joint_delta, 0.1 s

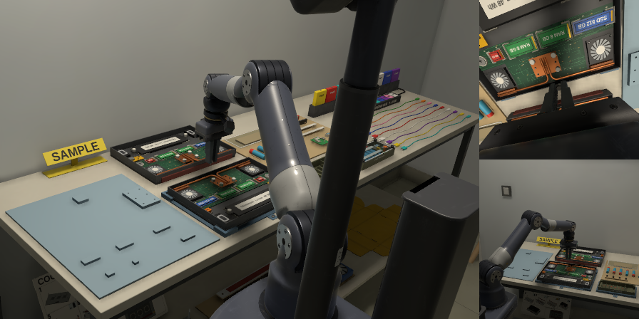R joints 26 59 46 0 74 -26, 614 -266 94, 0 0 -100, -1 100 0, 10. Torso joints 492. Base. Camera -409 768 809, 59 -67 -44, -71 -70 10

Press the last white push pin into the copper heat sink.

R538511488497501463496 B500500500
